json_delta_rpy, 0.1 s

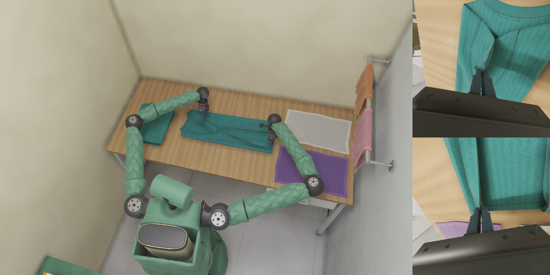R 663 -515 867, -30 4 -95, 94 -13 -31, 5. L 804 -25 916, -38 5 -92, 91 -12 -38, 4. Base. Camera -448 -414 2698, 52 16 -84, 15 -98 -10

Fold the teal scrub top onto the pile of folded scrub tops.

{"right": {"position": {"x": 1.0, "y": -0.1, "z": -2.9}, "rotation": {"roll": 0.1, "pitch": 0.4, "yaw": 0.0}, "grip": 0.06}, "left": {"position": {"x": 2.3, "y": 0.0, "z": -7.9}, "rotation": {"roll": 0.2, "pitch": 0.5, "yaw": 0.0}, "grip": 0.05}}
